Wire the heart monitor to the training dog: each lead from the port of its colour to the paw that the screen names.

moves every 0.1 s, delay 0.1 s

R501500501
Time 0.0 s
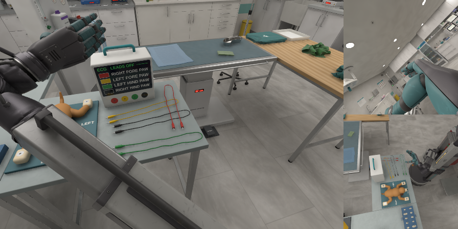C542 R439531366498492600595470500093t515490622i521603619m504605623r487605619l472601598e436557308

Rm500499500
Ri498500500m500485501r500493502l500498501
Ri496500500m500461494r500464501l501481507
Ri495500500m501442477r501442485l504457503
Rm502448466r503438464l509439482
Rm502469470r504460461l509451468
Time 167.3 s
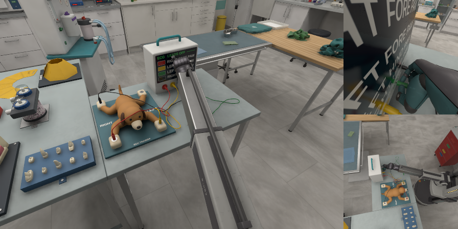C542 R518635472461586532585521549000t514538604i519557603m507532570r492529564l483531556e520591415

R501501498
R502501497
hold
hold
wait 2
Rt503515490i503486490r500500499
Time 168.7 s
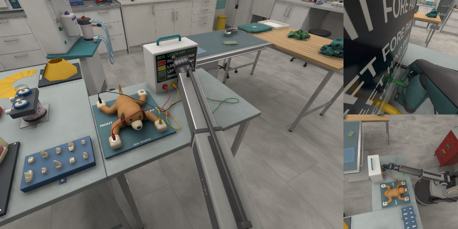C542 R519636471461586532585521549000t516535605i519559604m507532570r492530565l483531556e521591414

Rt501494500i498508501m500502509r499501506l500500506
Rt501499499i499504501m499503509r499501507l500500510
R501500499i500500501m499502506r499500504l500500506
R503501496t501502499i500498500m500502505r500501503l500500506
R505501494500499500500m500501503r500501503l500500504
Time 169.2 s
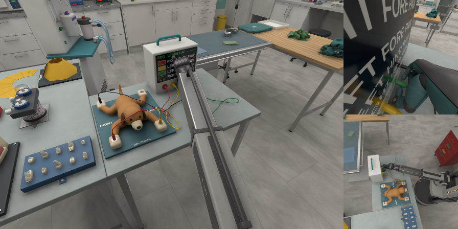C542 R519636470461586532585521549006t517530604i518566605m506535580r492530572l483531564e521591414

R505501494501498500500m500501503r500501503l500500504
R505501494r499501503
R505501493501499501500m500501502l500501502
R505501493500498501500m500501502r500500502l500501502
R504501493m500500502
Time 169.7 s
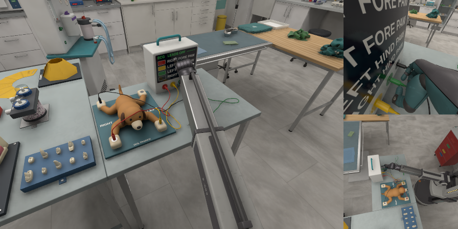C542 R521636467460586532584520551005t517531604i518565605m506536584r491532577l482531569e523592410

R504501495500499500500l500501502
Rm500500501
Rm500500501
hold
hold
R499500502
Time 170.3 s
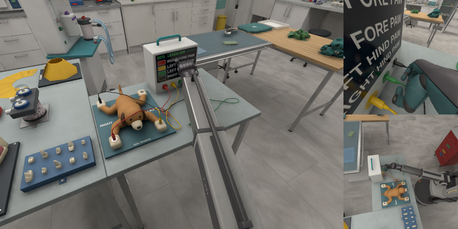C542 R522637465459586531583521553005t517531604i518565605m507536586r492531578l482532571e525593407

R498499504
R497499506500501500500
R498500506
R497500505501501501500
R497500505
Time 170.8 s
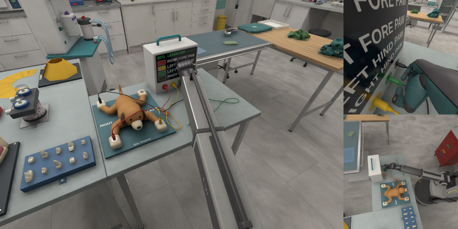C542 R521637467459586531583521552005t517531604i518565605m507536586r492531578l482532571e524593409

R497499505500501500500
R498499506
hold
R500500501
hold
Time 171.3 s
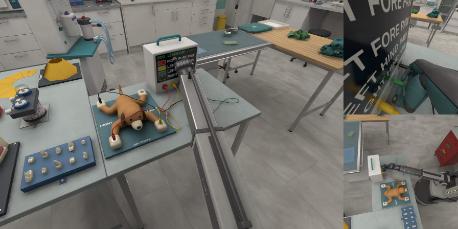C542 R519636469459585532584521551005t517531604i518565605m507536586r492531578l482532571e522592412

hold
Rt500501501i500498500
Rt500505500i501495499
hold
Rt500504500i501495499
Ri500495499
Rt500497500i500499500
Rt501501498i501497498m500500499r500499498l501500499
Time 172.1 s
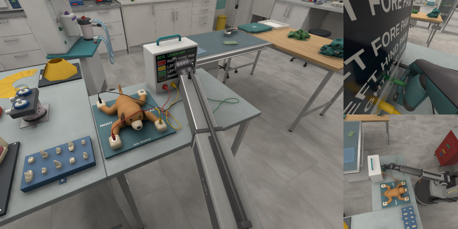C542 R519636469459585532584521551000t517535604i519559605m507536586r492531578l482532571e522592412

Rt501506496i502493496m500498496r500499496l502499496
Rt501509495i502491494
Rm500498496r500499496l502499496
Rt500510496i501490494m500498496r500499496l502499496
Rm500498496r500499496l501499496
